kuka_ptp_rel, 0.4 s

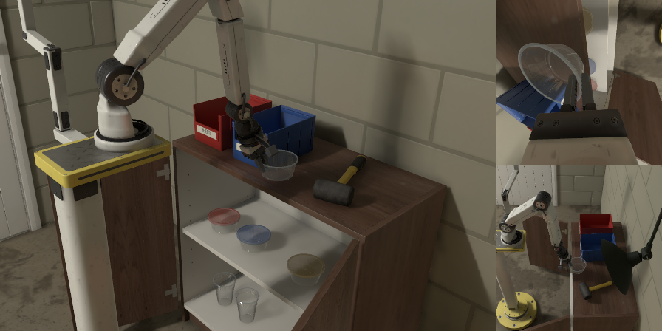R joints 15 40 133 0 -17 -101, 470 -97 875, 39 -11 -91, -92 5 -40, 8. Camera -426 -988 1477, 62 66 -43, 73 -68 1

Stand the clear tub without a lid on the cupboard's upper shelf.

PTP_REL {A1 5.62, A2 1.69, A3 9.78, A4 0.49, A5 -10.48, A6 -0.14}
GRIP(5.1)
